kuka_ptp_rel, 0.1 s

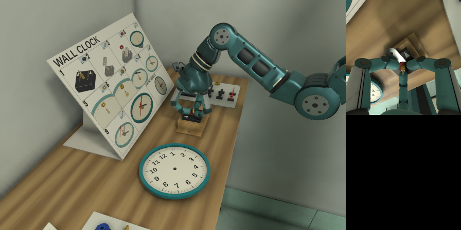R joints -44 26 93 22 -86 149, 397 369 901, 0 0 -100, -17 -99 0, 18, tips 0 -17 137, 15 8 136, -15 9 136. Torso joints 688. Base. Camera -207 576 1354, 79 -19 -58, -24 -97 -2

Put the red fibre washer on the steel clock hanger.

GRIP(2.9)
SET_index({index_x 1.6, index_y 0.5, index_z 0.9})
SET_middle({middle_x -1.5, middle_y 1.5, middle_z 1.0})
